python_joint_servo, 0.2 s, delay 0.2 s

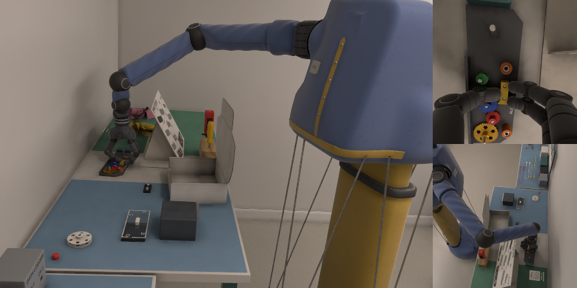R joints 85 58 -112 86 -65 0 -44, 738 -538 10, -4 1 -100, -96 29 4, 10, tips 0 -18 158, 15 15 160, -15 15 160. Torso joints 860. Camera 839 1090 666, -29 -90 -32, -96 28 8
arm.servo_j([1.486, 1.004, -1.958, 1.505, -1.141, 0.004, -0.775])
arm.gripper.move(0.010)
arm.move_thumb(0.000, -0.018, 0.158)
arm.move_index(0.015, 0.015, 0.160)
arm.move_middle(-0.015, 0.015, 0.160)
torso.move(0.860)

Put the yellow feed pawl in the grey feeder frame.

arm.gripper.move(0.012)
arm.move_thumb(0.000, -0.019, 0.158)
arm.move_index(0.015, 0.016, 0.160)
arm.move_middle(-0.015, 0.016, 0.160)
